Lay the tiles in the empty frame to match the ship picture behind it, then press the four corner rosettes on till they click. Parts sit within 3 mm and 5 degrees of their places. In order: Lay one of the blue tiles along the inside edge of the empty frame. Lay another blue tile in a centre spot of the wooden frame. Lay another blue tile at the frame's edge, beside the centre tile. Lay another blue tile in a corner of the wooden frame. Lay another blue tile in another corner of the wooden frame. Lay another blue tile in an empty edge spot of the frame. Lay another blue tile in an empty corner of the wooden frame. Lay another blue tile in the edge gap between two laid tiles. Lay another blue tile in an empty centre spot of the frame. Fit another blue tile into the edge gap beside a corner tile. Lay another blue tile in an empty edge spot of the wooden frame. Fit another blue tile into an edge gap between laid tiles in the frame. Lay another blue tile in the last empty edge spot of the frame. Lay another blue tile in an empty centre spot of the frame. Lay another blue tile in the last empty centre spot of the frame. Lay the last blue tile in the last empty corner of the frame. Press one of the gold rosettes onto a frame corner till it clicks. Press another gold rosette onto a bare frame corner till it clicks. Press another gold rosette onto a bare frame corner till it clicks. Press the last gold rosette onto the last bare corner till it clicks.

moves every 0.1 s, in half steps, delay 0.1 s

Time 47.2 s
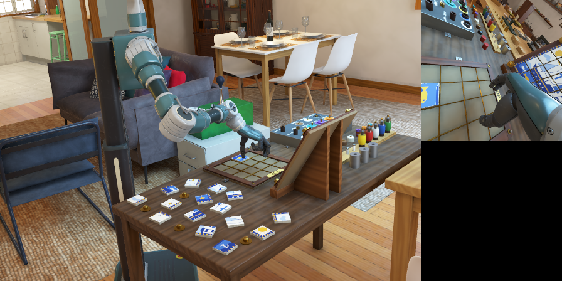C520 R529682709500600500600500505071t515504624i524589626m506589625r490540566l479539559e462619637

B508501440
B509501431
B510500424
B511500420
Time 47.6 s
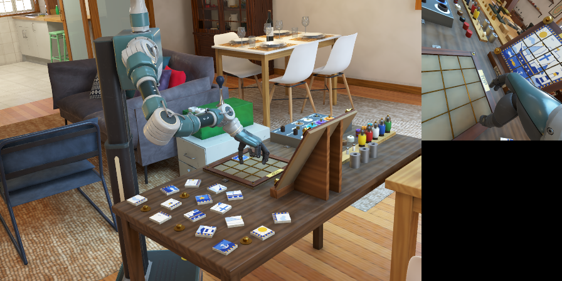C520 R526682691499600500599501490071t515504624i524589626m506589625r490540566l479539559e448619630

B512500417
R499500502 B512501416
B511501417
B510501421
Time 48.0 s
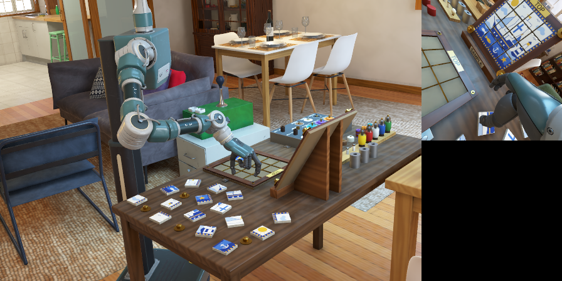C520 R516682666499600500595501467071t515504624i524589626m506589625r490540566l479539559e427619625

B509500427
B509500434
B508500443
B507501454
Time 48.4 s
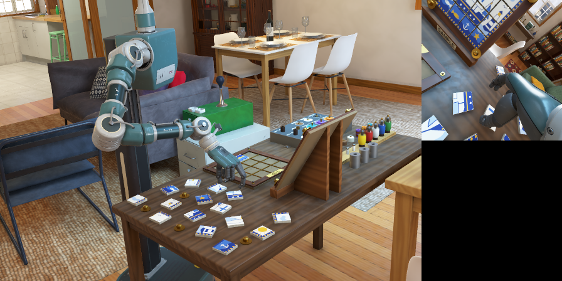C520 R502682646500600500586500448071t515504624i524589626m506589625r490540566l479539559e406619625

B505501466
B503500479
hold
hold
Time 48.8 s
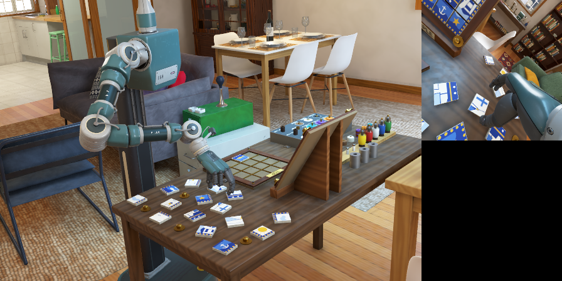C520 R494682637499600500580501440071t515504624i524589626m506589625r490540566l479539559e396619626

hold
hold
hold
E509500
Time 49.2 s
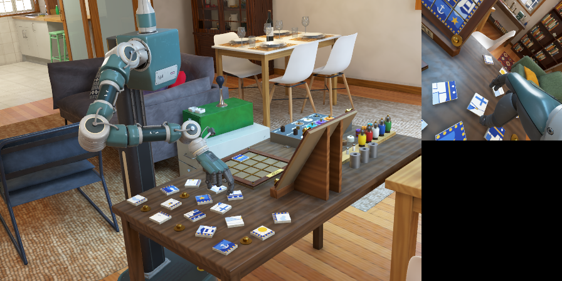C520 R494682637499600500580501440071t515504624i524589626m506589625r490540566l479539559e396619626

E531501
E565503
E600505
E628507
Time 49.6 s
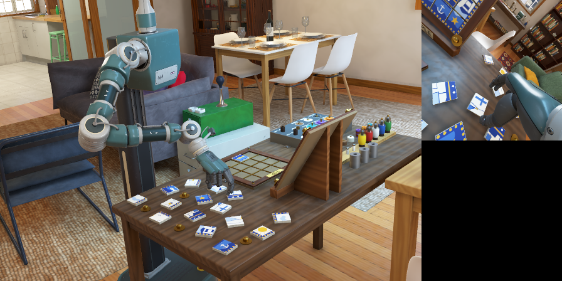C520 R494682637499600500580501440071t515504624i524589626m506589625r490540566l479539559e396619626

E643507
E644507
E630507
E603505
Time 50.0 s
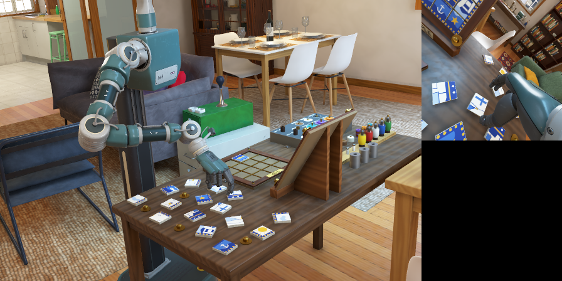C520 R494682637499600500580501440071t515504624i524589626m506589625r490540566l479539559e396619626

E566504
hold
hold
hold
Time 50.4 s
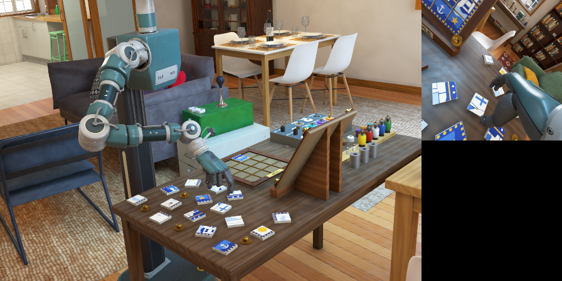C520 R494682637499600500580501440071t515504624i524589626m506589625r490540566l479539559e396619626

hold
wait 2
R501518502500502500500
R501538502
R499548503500502500500
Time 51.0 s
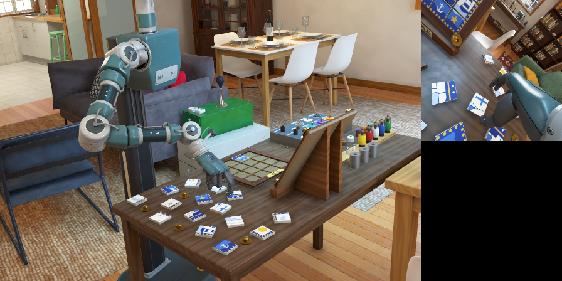C520 R494684637499600500579501439071t515504624i524589626m506589625r490540566l479539559e396620626

R499540503
R499524503
hold
hold
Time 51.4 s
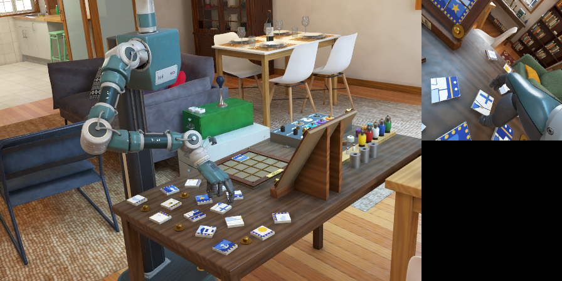C520 R494691637499600500579501439071t515504624i524589626m506589625r490540566l479539559e397623629

hold
R499522503t500506500i500496500m500494500
R499544503t500511500i500490500m500489500
R499546503t500511500i500490500
R500526500t500503500i500499500m500499500
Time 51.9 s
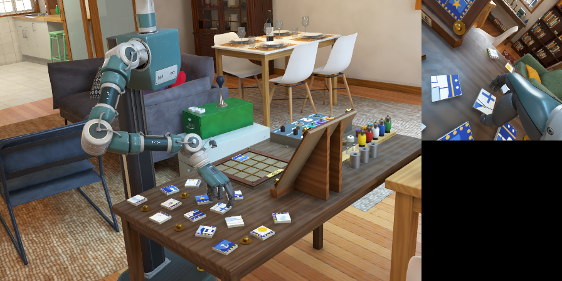C520 R494695637499600500579501439061t515509624i524585626m506584626r490540566l479539559e397625630

R499510503t500507499i499498499m500497499r500501498l500500499
Rr500500497l500500498
Rt500508499i500496499m500494499
Rt501509499i500495500m500493499r500500497l501500498
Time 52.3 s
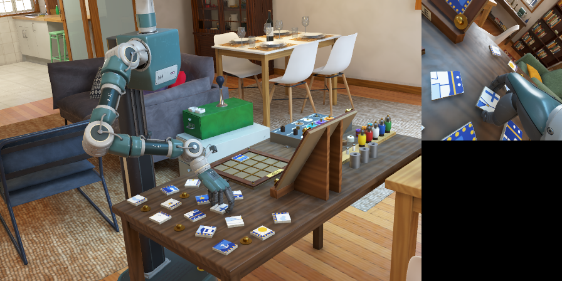C520 R494699637500600500579500439052t515514624i523581625m506581625r490540564l478540558e397626631

Rt501511499r500500497l501501498
Rt501512499i500494500m500492499l501501498
Rt501514499r500500497l500500498
Rt501515498i499493499m500491498l500500498
hold
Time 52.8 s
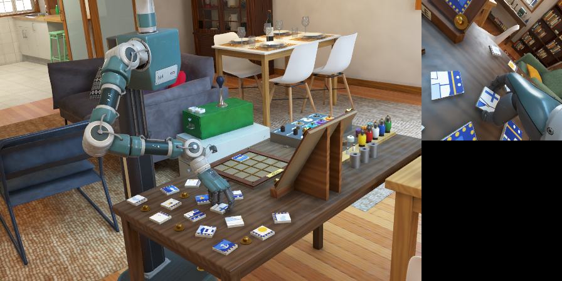C520 R494699637500600500579500439051t515514624i524580625m507580625r491540560l479540555e397626631

R501490502r499501497l500501498
R501472502
R506450516500492500500
R516436542500480500500i500494500m499492499r500501499l500501498e508476480
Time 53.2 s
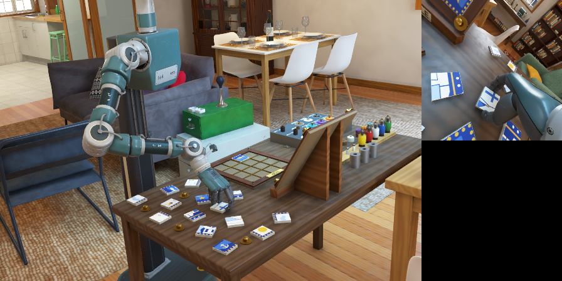C520 R494695637499600500579500439050t515514624i523580625m507580625r490541557l478541553e397625630

R528444570498464501500
R541468593498450501500
R545490607501442502500r500501499
R548496610502440499500
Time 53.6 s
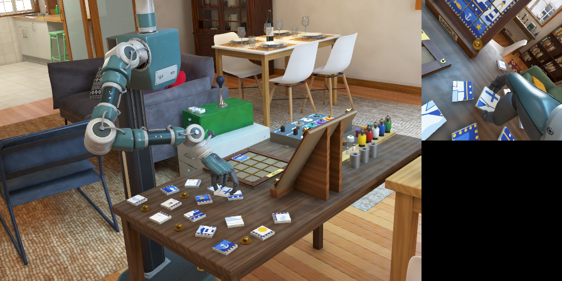C520 R499687649499600500590501457050t515515624i524580625m506580625r490542557l478542551e401624628

R546498611502440499500
R546500611500440500500e570508504
R548500610500440500500
R548500610500440500500
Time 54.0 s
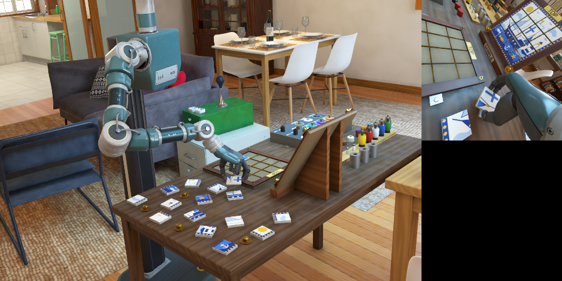C520 R509687670499600500600501498050t515515624i524580625m506580625r490542556l478542551e413627630

R546500611502440499500
R546498611502440499500
R544500608500442500500
R541502600500446500500
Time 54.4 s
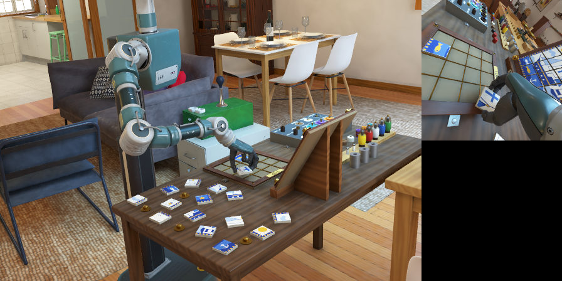C520 R518687692499600500592501539050t515515624i524580625m506580625r490542556l478542551e431628633

R535512585500454500500
R526524564502466499500
R515534540502478499500
R505534518500490500500e519502514
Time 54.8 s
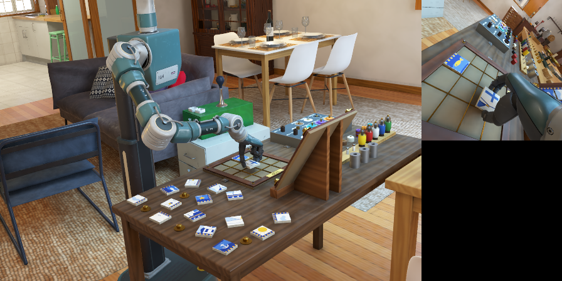C520 R526689709499600500575501566050t515515624i524580625m506580625r490542556l478542551e448627639

R500524507
R499512503
hold
hold
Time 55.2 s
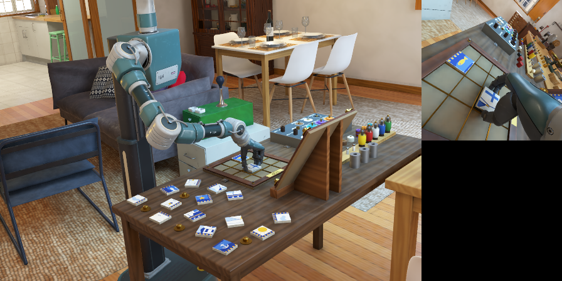C520 R526694711499600500572501570050t515515624i524580625m506580625r490542556l478542551e450627641

hold
R498502501500498500500t500507499i500497500m500496499
R497504499500496500500t500499500i500499500m500499500
R497506499500496500500i500501500m500501500
Rt500499500i500502500m500502500
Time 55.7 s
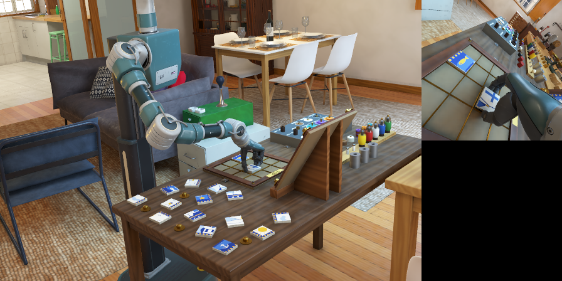C520 R526695711499600500571501571052t515514624i524580626m506580625r490542556l478542551e450627641

R499498503t500499500i500503500m500503500
R497490502t500498500i500503500m500503500
R490470499500498500500t500492500i500508500m500508500r500500503l500499503
R475452495500492500500i500506500r500499504
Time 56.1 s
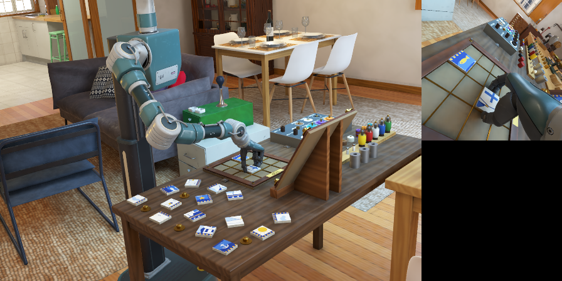C520 R526695711499600500570501571056t515512624i524583626m506583626r490542556l478542551e450627641

R436456480500480500500m500505500r500498507l501498506
R395472469500468500500l500499503
R368490461500460500500r500500504l500500503
R362496460500458500500r500500502l500500502
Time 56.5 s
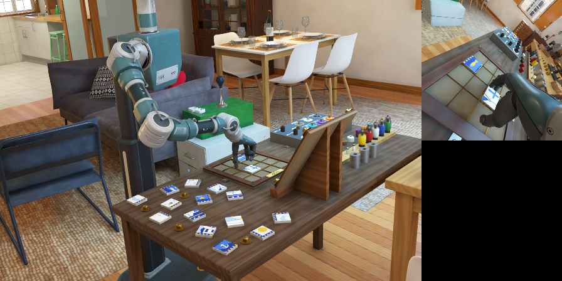C520 R515687707500600500561500579070t515505624i524589626m506590626r490540562l478540556e443622632

R362500460498458501500r500500502
R362502460499458503500r500500502
R369506463499460503500r500500502l500500501
R381510467501464502500
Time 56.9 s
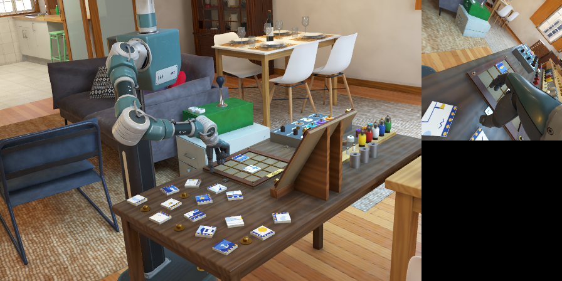C520 R487686699500600500536500593070t515504624i524589626m506590626r490540565l478540558e425614622

R409518477501472502500
R441526484499482503500l501499501e471486493
R472522495498490501500
hold
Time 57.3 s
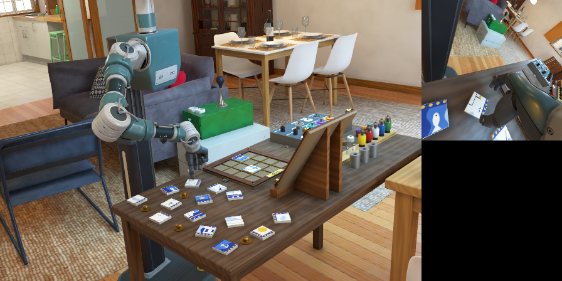C520 R468690693499600500517500599070t515504624i524589626m506590626r490540566l478539559e413608618

R499500503500500500500
hold
hold
hold
R499500503
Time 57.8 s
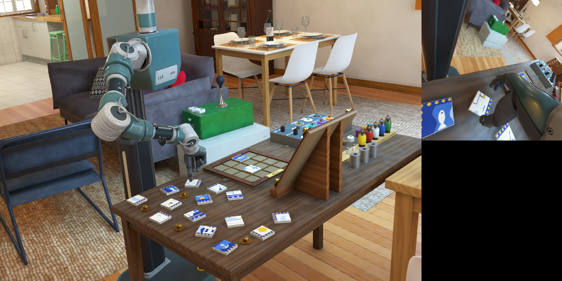C520 R467691693500600500516500599070t515504624i524589626m506590626r490540566l479539559e413608618

hold
R499502503
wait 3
R496522498t500506500i500495500m500494500
R493544493498498501500t500511500i500490500m500489500
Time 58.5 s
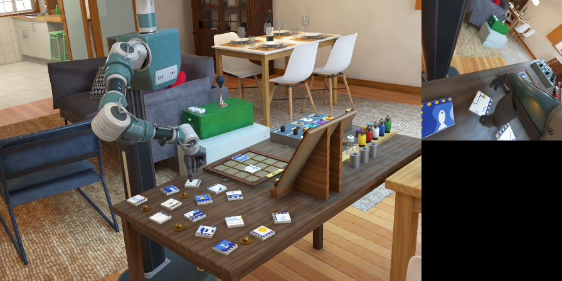C520 R468691693500600500516500599070t515504624i524589626m506590626r490540566l479539559e413608618

R491544494t500504500i500499500m500499500
R497528499t500509500i500497500m500497499r500500498l500500499
Rt500502500i500497500m500496500r500500499l500500501
Rt500504500i500496500m500495500l500500501
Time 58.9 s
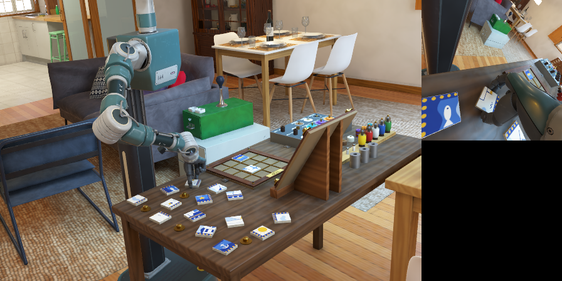C520 R466698692499600500515500599055t515513624i524583626m506583625r490540566l479539559e413611620

Rt500497500i500495500m501500500r500500501l500500501
R499504498t500502500i500499500m500499500
Rt500508499i500497499m500497499r500500499l500500498
Rt501514498i499494499m500494499r500500497l501500497
Rt501515498i499493499m500493499
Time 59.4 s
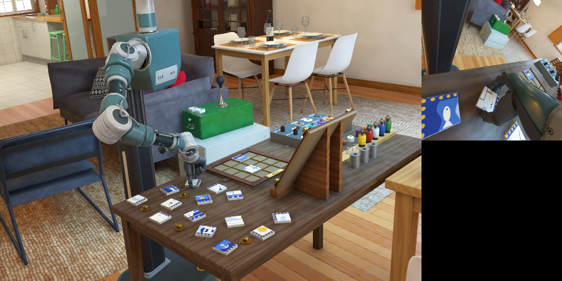C520 R467698692499600500515500599052t515514624i524582625m506581625r490540565l479539559e413611620

Rt501515498i499492500m500492499r500500497l501501497
Rm500491499r500500497
R500492500l500500498
R500472500r500500497l500500498
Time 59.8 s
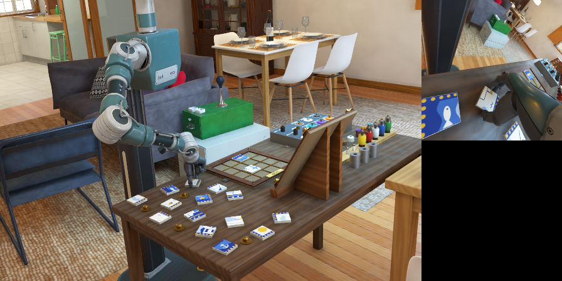C520 R466698692499600500515500599050t515515624i524581625m506580625r490540561l479540556e413611620

R522450504500506500500
R556438511500514500500r500500497l500501498
R592446515500524500500
R619470519500532500500t500515498r499501498l500501498
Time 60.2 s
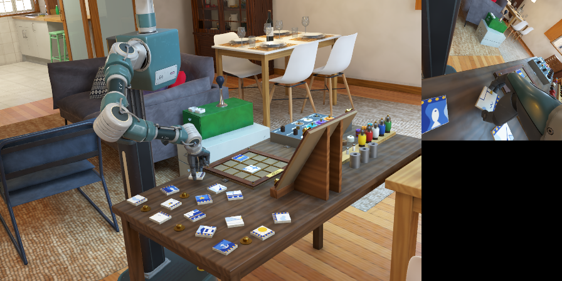C520 R473689692499600500521500598050t515515624i524580626m506580625r491540559l479540553e415609618

R633490519500536500500e584520521
R636498519499536498500
R636498519499536498500r500501499l500501499
R636498519499536498500
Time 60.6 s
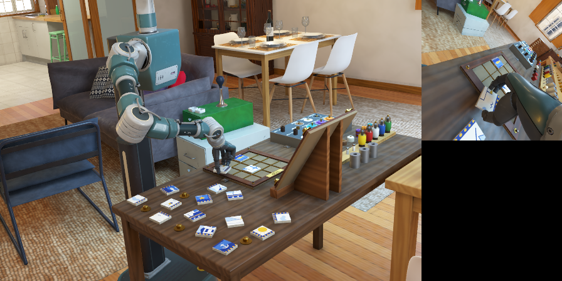C520 R500687695499600500544501590050t515515624i524580626m506580625r490541557l478541552e431612622

R633500519499536498500
R626502519499534498500r500502499
R609510516499530498500
R587520511499524498500
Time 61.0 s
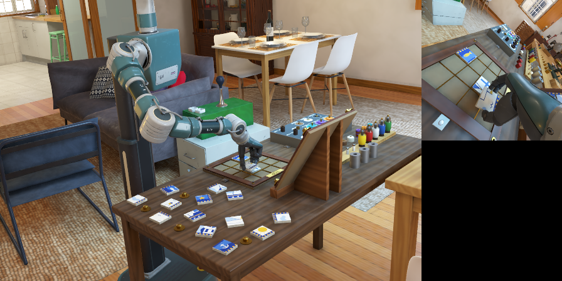C520 R529687699498600500566501575050t515515624i524580626m506580625r490543556l478542551e450618634

R556530508499516498500e535514534
R525534505e517510522
R506526501
hold
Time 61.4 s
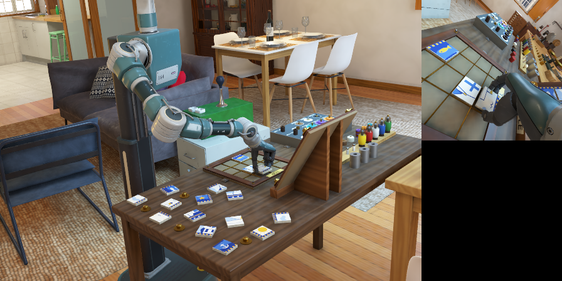C520 R536693700499600500571501571050t515515624i524580626m506580625r490543556l478542551e455620639

hold
R499500503
hold
R499502503t501511499i500495500m500494499
R498506504500502500500t500504500i500498500m500498500
R499510506t500499500i500501500m500501500
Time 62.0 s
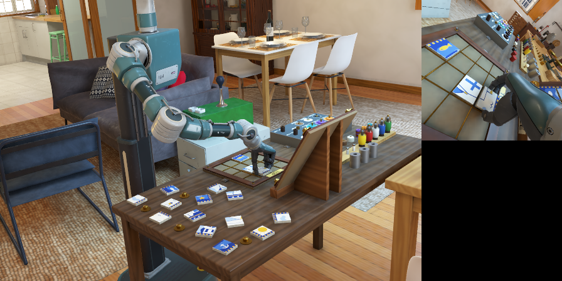C520 R536694700499600500571501571050t515515624i524580626m506580625r490543556l478542551e455621639

R499510506t500499500
Rt500499500i500502500m500502500
R499500503t500498500i500503500m500502500
R498490501t500494500i500506500m500506500r500499501l500499501
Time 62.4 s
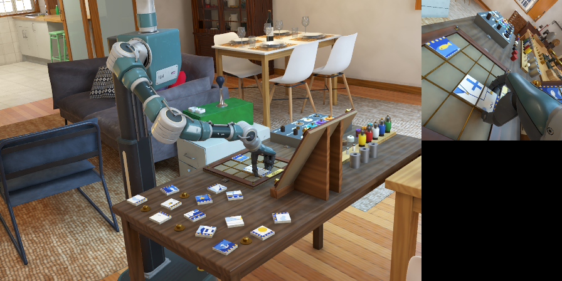C520 R536696700499600500571501570054t515513624i524582626m506582625r490543556l478542551e455622640

R496470493t500491500i500507500m500507500r500499502l500500503
R492454477500502500500t500493500i500505500r500498506l501498505
R480456439500504500500r500499504l500499503
R468470399500506500500r500498506l501498505
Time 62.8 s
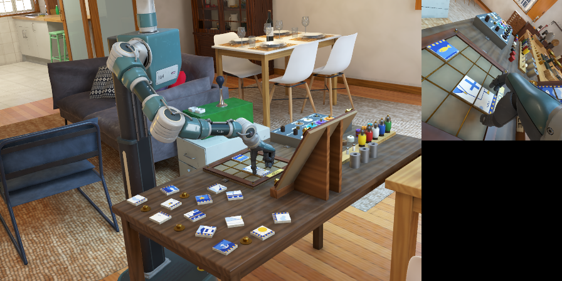C520 R535691698499600500572501570069t515505624i524589626m507589625r490542558l478541554e454620637

R457486372500506500500r500499505
R457496368500506500500l501499503
R461500367500512500500l500500502e432472457
R465500366498522501500r500500501l500500501
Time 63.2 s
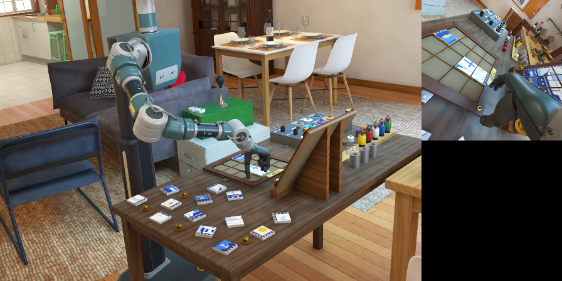C520 R528687675499600500575500567070t515504624i524589626m507589625r490540565l479539559e440614626

R472498365498534501500
R479498369500544500500
R489498372500554500500
R495500378498562501500
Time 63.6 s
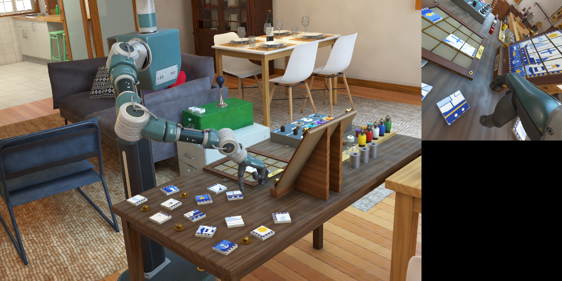C520 R523687648499600500587500549070t515504624i524589626m507589625r490540566l479539560e428610620

R502498388498570501500
R504498396499574498500
R511498401499576498500e497504502
R513498405497576499500
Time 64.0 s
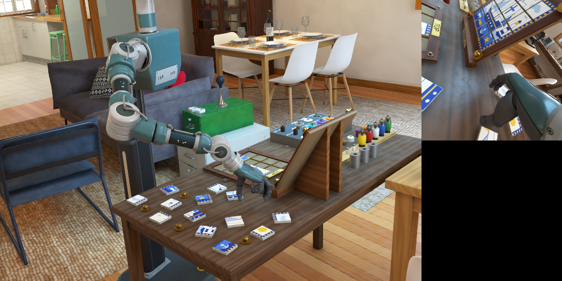C520 R522687624499600500600501505070t515504624i524589626m507589625r490540566l479539560e422609619

R515498408497576499500
R513500412498576501500
R512502415500574500500
R512508425499566498500
